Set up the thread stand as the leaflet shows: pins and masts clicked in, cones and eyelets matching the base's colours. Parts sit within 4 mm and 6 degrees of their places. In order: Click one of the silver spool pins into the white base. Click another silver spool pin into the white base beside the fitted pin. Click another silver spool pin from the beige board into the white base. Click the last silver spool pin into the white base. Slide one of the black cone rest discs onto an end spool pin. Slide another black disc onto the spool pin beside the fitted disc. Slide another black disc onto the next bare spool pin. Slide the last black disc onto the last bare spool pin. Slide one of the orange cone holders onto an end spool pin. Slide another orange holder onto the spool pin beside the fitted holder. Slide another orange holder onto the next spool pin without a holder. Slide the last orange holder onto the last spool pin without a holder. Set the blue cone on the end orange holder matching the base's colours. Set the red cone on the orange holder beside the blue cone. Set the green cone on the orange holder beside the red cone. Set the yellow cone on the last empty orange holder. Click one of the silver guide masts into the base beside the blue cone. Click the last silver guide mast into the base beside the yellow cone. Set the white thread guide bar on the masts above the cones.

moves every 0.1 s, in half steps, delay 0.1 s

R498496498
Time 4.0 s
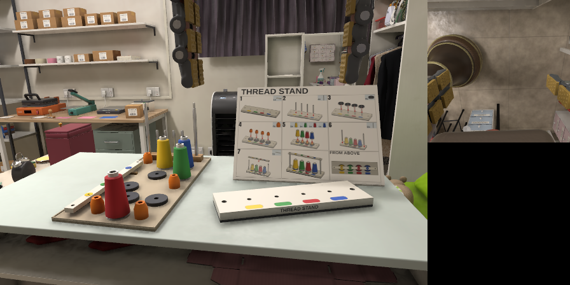C515 R512506324500600500598500482132e441361305

R498500498
R498510498e504516501
R496524499e502530502
R495536497e502542502
R498544498e506546501
R498548498e509548503
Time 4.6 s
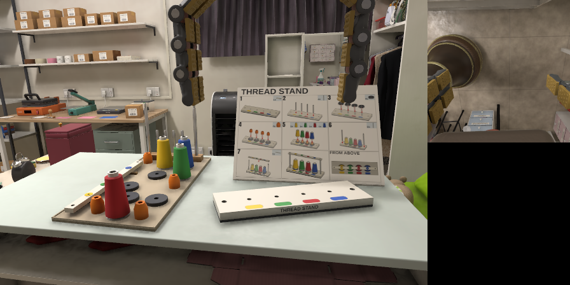C515 R512511324500600500598500482132e442366305

R498546498e509546503
R498538498e504542501
R498534498e502542502
R498536498e502542502
R498538498e504544501
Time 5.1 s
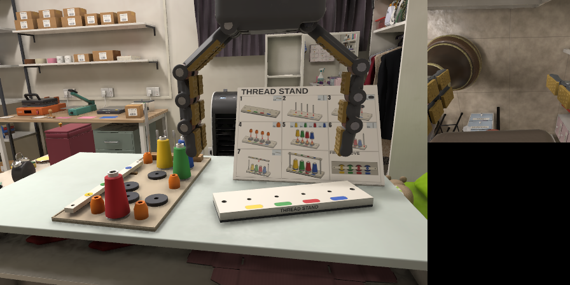C515 R512524324500600500598500482132e442378306

R498538498e504542501
R498536498e502542502
R498536498e502542502
R496536499e502542502
R498534498e502540502
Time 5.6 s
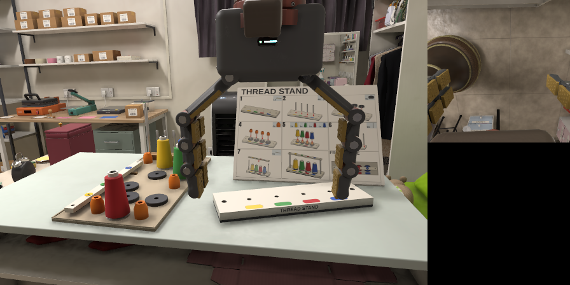C515 R512535324500600500598500482132e443389306

R498532498e502540500
R498526498e498538500
R498516498e496528499
hold
hold
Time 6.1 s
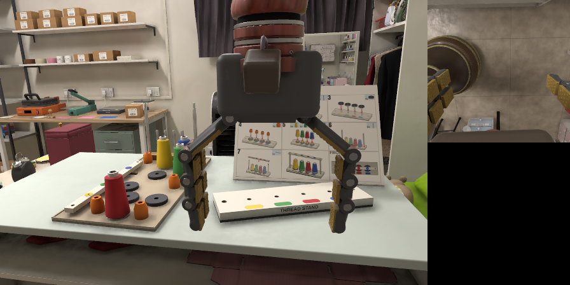C515 R512543324500600500598500482132e441398305

hold
hold
hold
B502499500
B508493500
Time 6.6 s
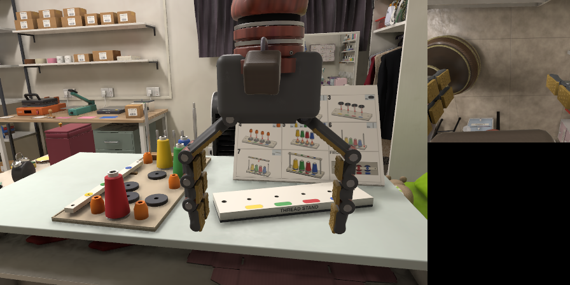C515 R512543324500600500598500482132e441398305

B517484500
B527476500
B534469500
B539465500
B540464500
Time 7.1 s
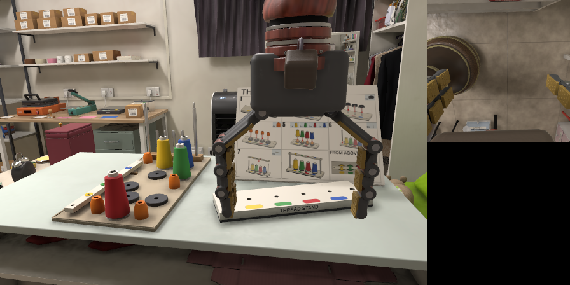C515 R523543332501600500598499482132e453399314

B538466500
B533470500
B525477500
B515486500
hold
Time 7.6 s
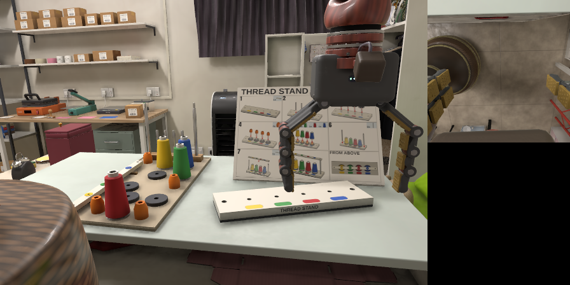C515 R544544348500600500598500482132e472398329

hold
hold
hold
hold
hold
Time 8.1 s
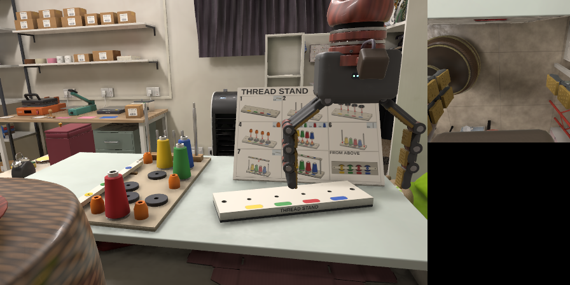C515 R544543348501600500598499481132e474398330

hold
hold
R494478503500500500460
R490464514500502500460
R480464538500506500460
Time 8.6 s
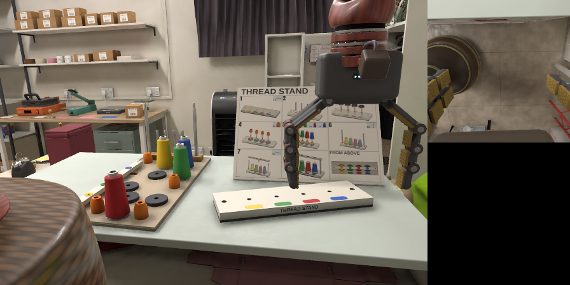C515 R544542349500600500598500482132e473398330

R465476560500514500500
R458486582500518500460
R454492592500520500460
R453496595500522500460
R451496595502524502460
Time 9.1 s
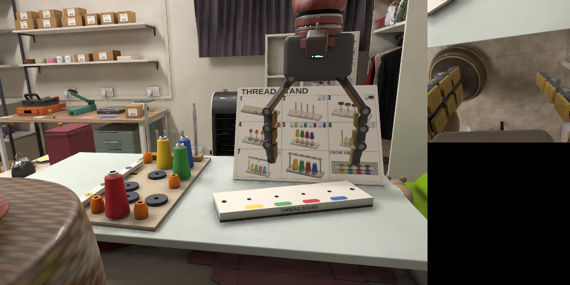C515 R536537367501600499595499469105e466395336

R451496595502526502460
R451496595502526500460
R451496595502526500460
R451496595502528502460
R451496595502528502465
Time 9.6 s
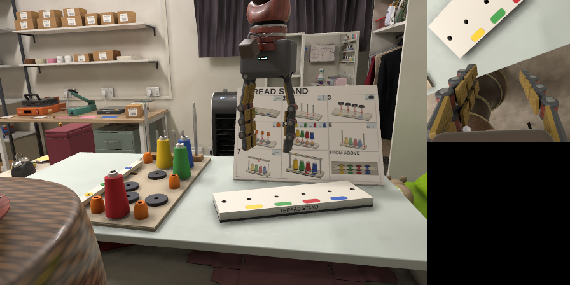C515 R523536393501600499585498447059e462396347

R451496597502528500500
R451494597502530500500
R451494597502530502500
R451496595502530502500
R451496595502530500500
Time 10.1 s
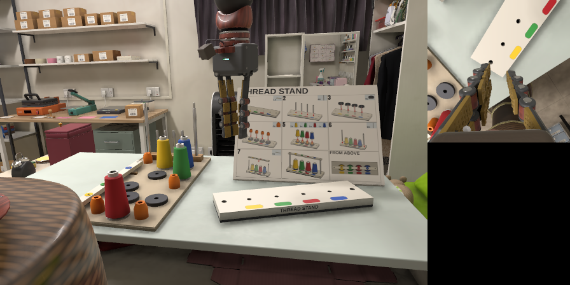C515 R510536420500600499568499426024e458399359

R451494595502528500500
R451494597502528502500
R451496597502530502500
R451496597502528500500
R451494595502528500500
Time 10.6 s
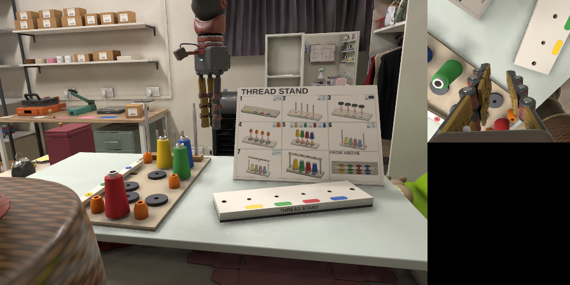C515 R498535446500600499545499411024e455404373

R453494595504528499500
R453496595502526500500
R451496595502524502500
R451496595502524502500
R453496595502524500500
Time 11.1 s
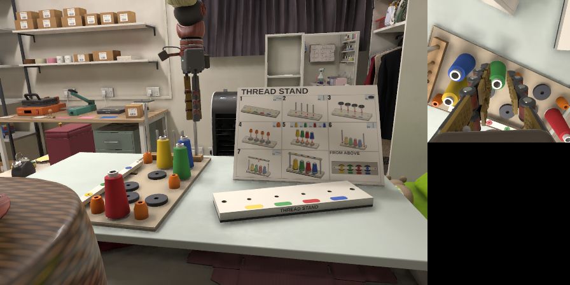C515 R485535472500600499522499402024e450413388

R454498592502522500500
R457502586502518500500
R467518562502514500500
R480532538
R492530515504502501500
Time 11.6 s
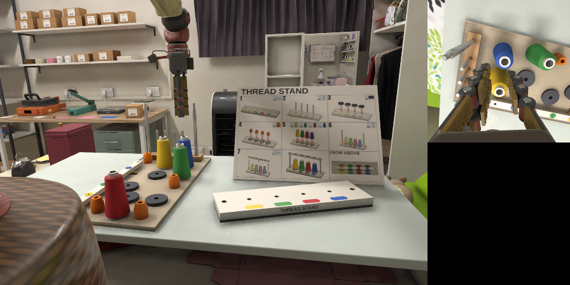C515 R473537496501600499503499400024e446426403

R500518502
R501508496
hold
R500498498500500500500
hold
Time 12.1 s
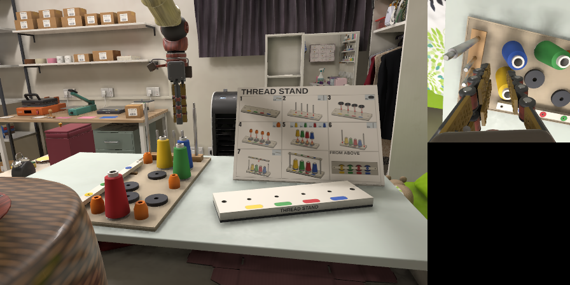C515 R472542499500600500502500400024e446430405

R502496498
R502496498
R502498510
R502504528
R506510550
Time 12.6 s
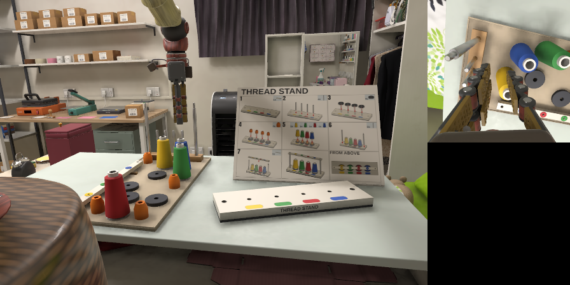C515 R472542500500600500502500400024e446431406

R506518564
R505524556
R503534534
R502538514
R500540500
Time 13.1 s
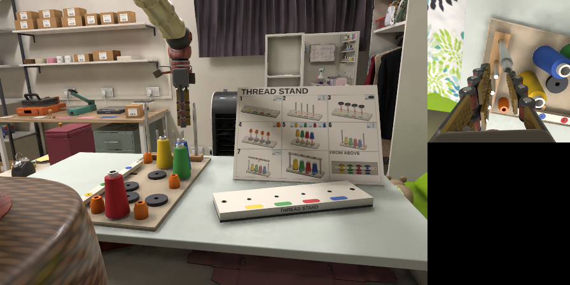C515 R474549514500600499502499400024e447448416

R499538496
R499532496
R500518498
R500504498500502500500
hold
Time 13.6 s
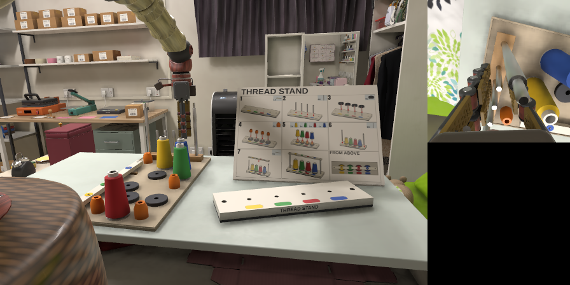C515 R474558514500600500502500400024e448453417

R501496496500500500476
hold
hold
hold
hold
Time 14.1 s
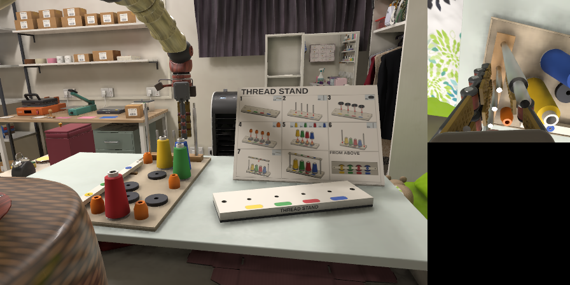C515 R474558514500600500501500400018e448454418

hold
hold
hold
hold
hold
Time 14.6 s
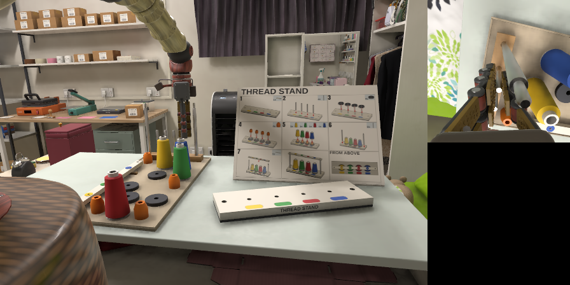C515 R474558514500600500501500400009e448453418

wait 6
R499494494
hold
R499494494
hold
hold
R499476496
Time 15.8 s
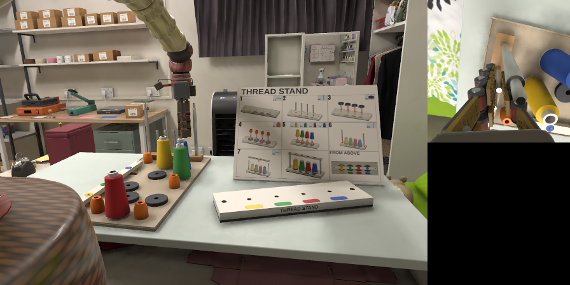C515 R474558514500600500501500400009e448452417

R499452496
R501420496
R501402496
R501390496
R503390493
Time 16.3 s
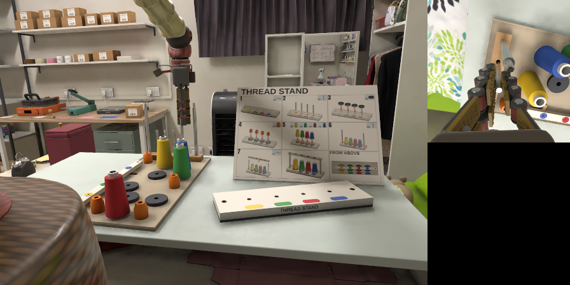C515 R474544514500600500501500400009e447445415

R511394482
R521402466
R537428439500498500500
R552454421
R558486410
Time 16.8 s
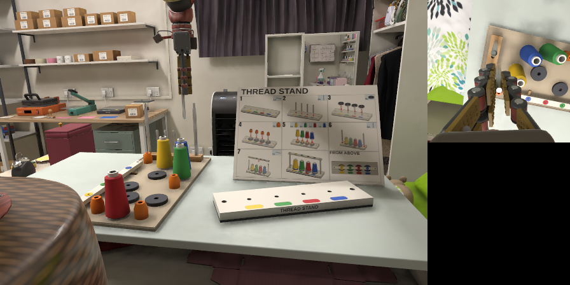C515 R478518507501600500502500400009e448429406

R560506409498498500500
R560518409498496500500
R559518412
R561518411500498500500
R565518413500496498500
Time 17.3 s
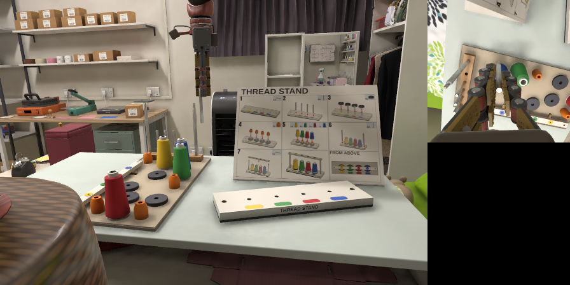C515 R494520483500600500504500400009e454416391

R567520416
R570520420498498500500
R575520425498496500500
R577520427
R580520430500498498500
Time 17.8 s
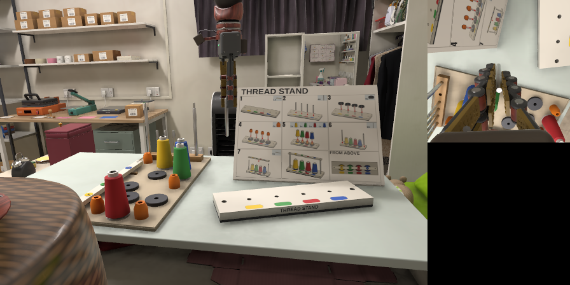C515 R513526461499600500507500400009e462411381

R583518434500498498500
R585518438500496498500
R588520443
R591520447500498498500
R591520449500496498500
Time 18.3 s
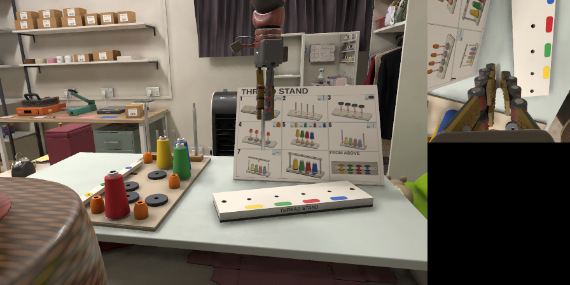C515 R537533444500600500510500400009e474414375

R591518451
R591518451500498498500
R591520451500498498500
R586524454
R563534465500498498500
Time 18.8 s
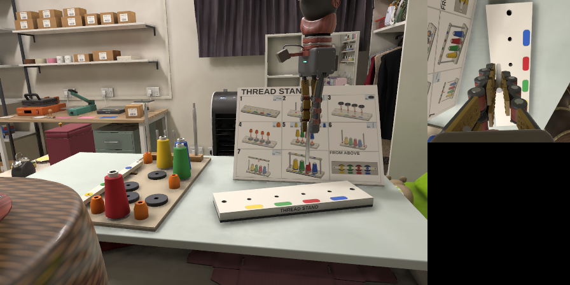C515 R562539431500600500512500401009e489423371

R537540478
R515534490
R502520498
hold
hold
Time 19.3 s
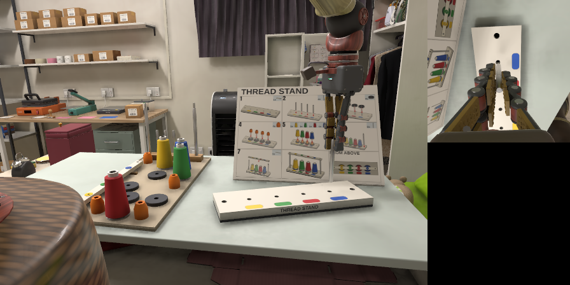C515 R573549426500600500513500401009e496431370

R497496496
hold
hold
hold
R496496501
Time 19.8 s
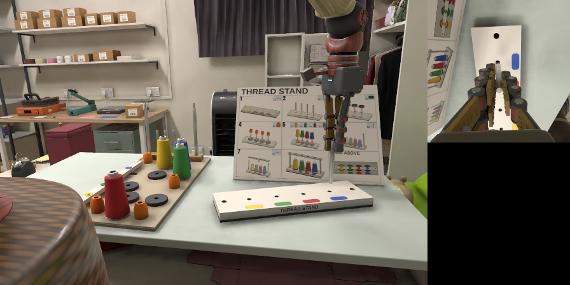C515 R573549425500600500513500401009e496431370

R494496501
hold
hold
hold
R498498498
R498502498
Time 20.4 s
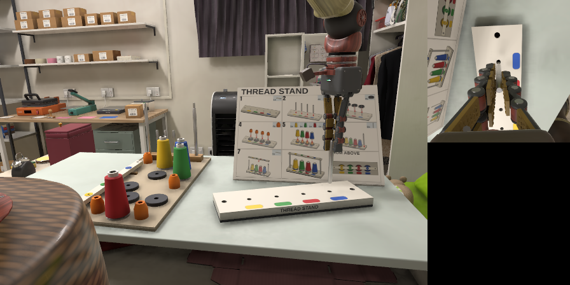C515 R572549426500600500513500401009e496431371

R498506498
R500508498
R500508498
R498506498
R498506498
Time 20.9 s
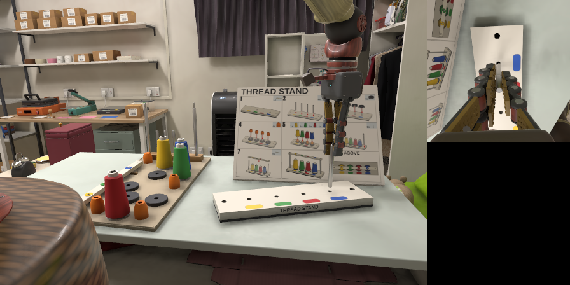C515 R572552426500600499513499401009e497433371

R498506498
R498508498
R498506498
R498508498
R498506498
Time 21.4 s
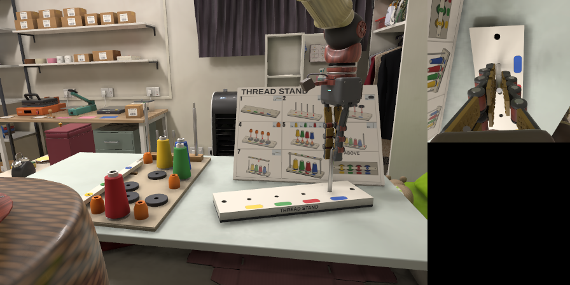C515 R573555426500600500513500401009e497434372

R497508496
R498508498
R496510499
R496510499
R496510499
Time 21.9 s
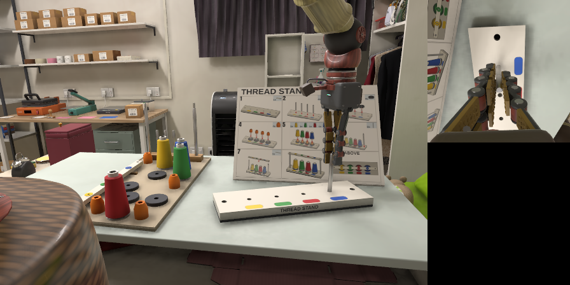C515 R573557426500600500513500401009e498436372

R495512497
R495514497
R495516497
hold
R495510497
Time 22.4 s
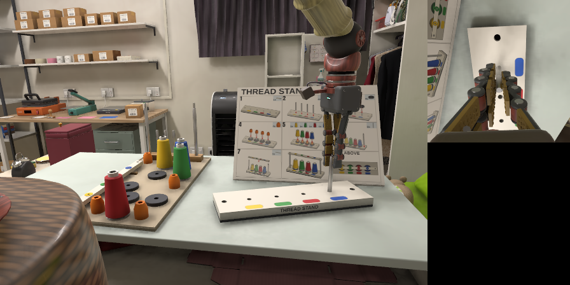C515 R573559426500600500513500401008e499437372

hold
hold
R495502497
R495494497
R497492496
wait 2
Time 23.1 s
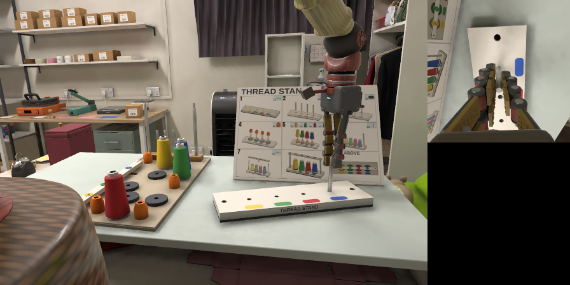C515 R573559426500600500513500401009e498437372

R496492499500500500500
R496494499500500500515
hold
hold
hold
hold
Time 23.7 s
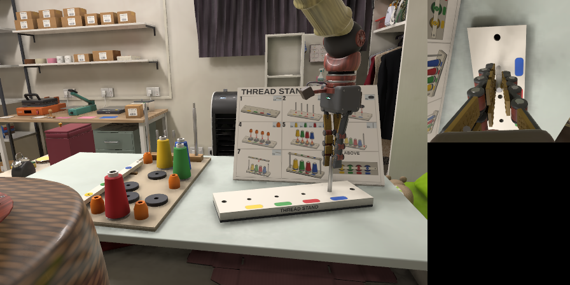C515 R572559426500600500513500401011e498436372

hold
hold
hold
R498492498
R498476498
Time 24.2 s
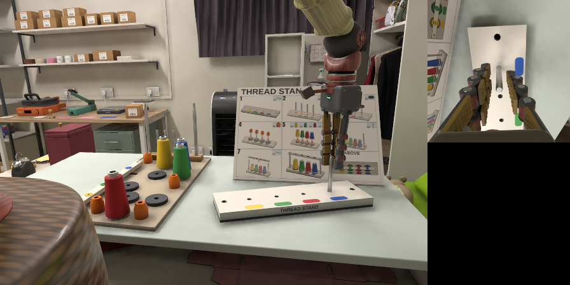C515 R572559426500600500513500401024e498436372

R496454499
R490428504
R480412511
R459410525
R441424536
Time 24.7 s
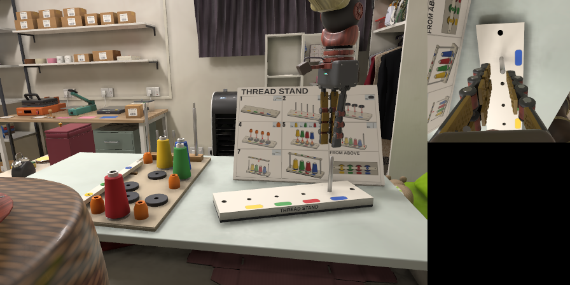C515 R570543428501600500513500401024e494429371

R425446551500502500500
R416468556500504502500
R410486559
R410494559498502502500
R410496559500504500500
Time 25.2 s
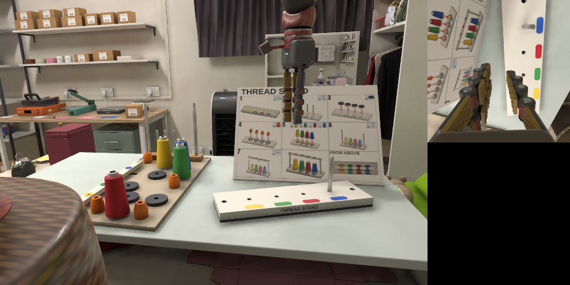C515 R549533442500600500511500401024e482419374

R410494559500504500500
R408494559
R410496559500502502500
R410496559502504502500
R410496559502504500500
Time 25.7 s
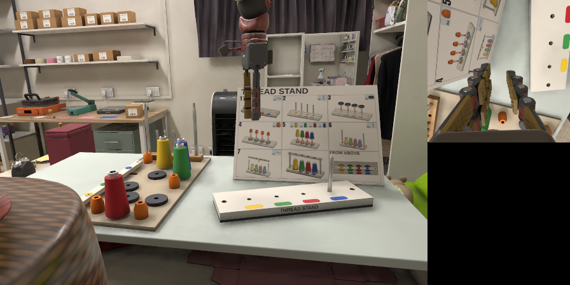C515 R525533459500600499508499400024e470418382

R410494559
R408496559500502502500
R411496561500504502500
R411496561
R410496559502504500500
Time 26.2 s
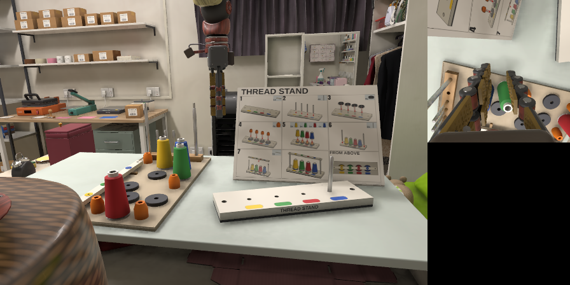C515 R501533476500600499505499400024e459418390

R410496557
R410494559500502502500
R410498559500502502500
R414500556
R421504551502502500500
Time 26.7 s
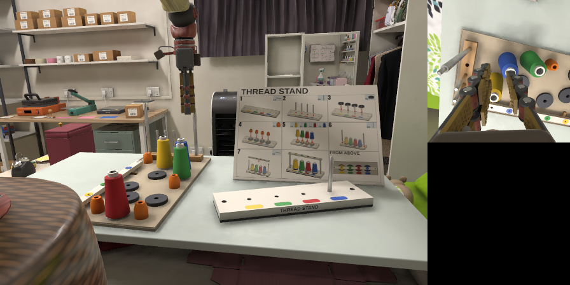C515 R477533493500600499503499400024e449423399

R441518538
R463532522500502502500
R483530509
R496518501
R502506498
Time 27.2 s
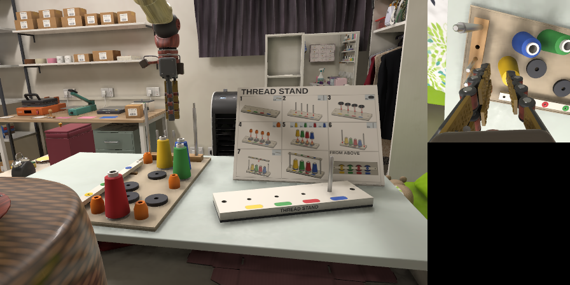C515 R465540501500600499501499400024e443430406

R501500496502500500500
hold
hold
R502498498
hold
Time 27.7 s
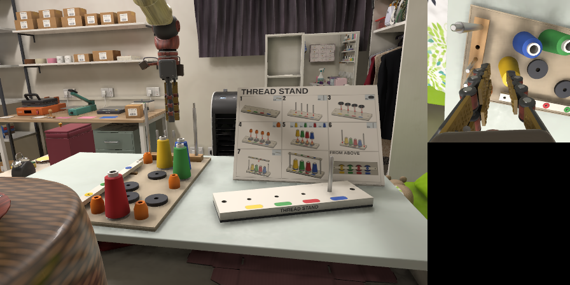C515 R465540501500600500501500400024e442430406

R504498497
R505498495
hold
hold
R502496498
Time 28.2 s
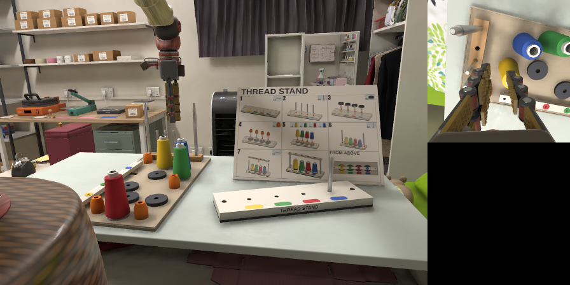C515 R466541501500600500501500400024e443430406

hold
R500498502
R500502514
R499508533
R499516555
R498524563
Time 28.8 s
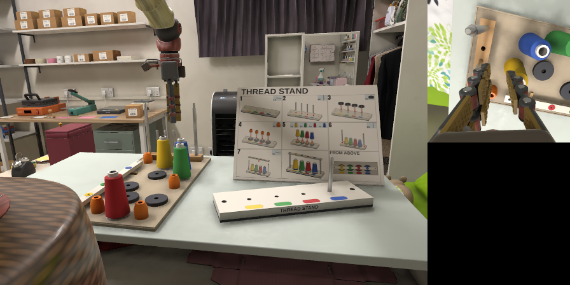C515 R466542506500600500501500400024e443434409

R498532549
R498538527
R499540508
R500538500
R501536496
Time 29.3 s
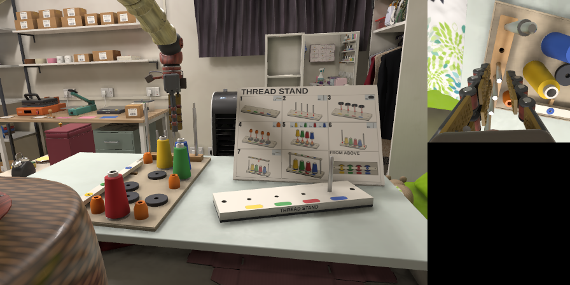C515 R466553516500600499501499400024e444450417

R501530496
R502516498
hold
hold
R499494496500500500476
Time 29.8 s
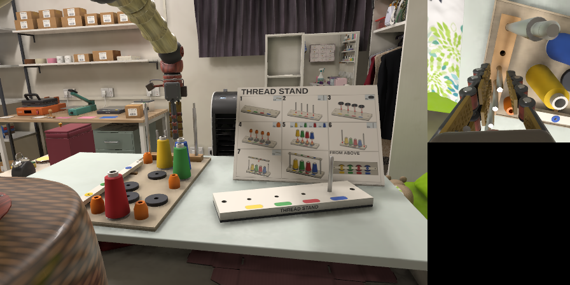C515 R466558516500600500501500400024e444454419

R499496496
R501498496
R501498496
hold
hold
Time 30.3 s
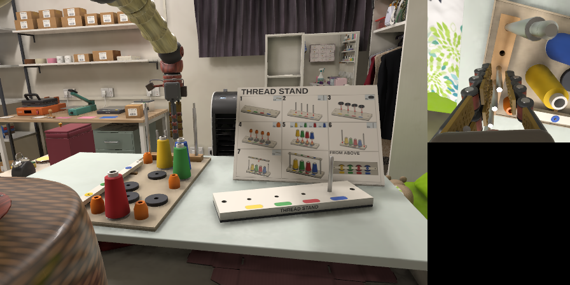C515 R466558516500600500501500400017e444454419

hold
hold
hold
hold
hold
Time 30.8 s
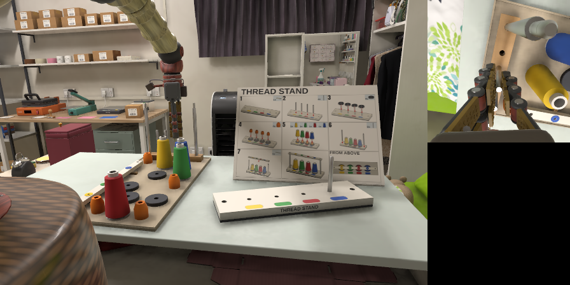C515 R466558516500600500501500400009e444454419

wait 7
R499496496
R499494496
hold
hold
hold
R499476496
R499452496
R499422496
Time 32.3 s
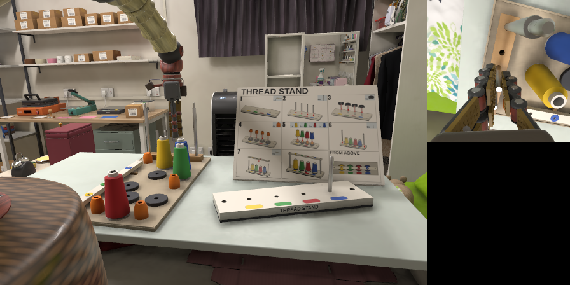C515 R466557516500600500501500400009e444453418

R501402496
R506390489
R513392478
R525410455
R536432433500498500500
